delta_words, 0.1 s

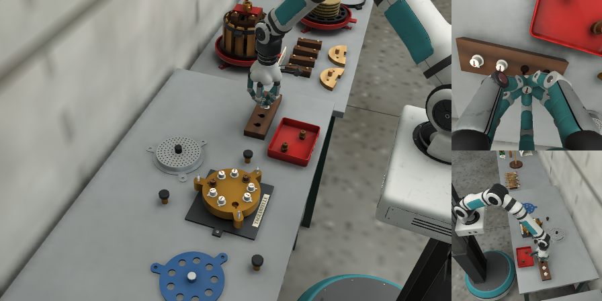R 137 914 1191, 0 100 0, -88 0 -48, 11, tips 0 -14 146, 14 -5 146, 8 11 145, -8 11 146, -13 -4 146. Base. Camera 1010, 1 69 72, 100 -2 0

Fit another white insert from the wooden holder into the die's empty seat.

R left 7 up 40 near 31 ccw 10 close 11t500510493i484506490m491487490r509486490l516506490
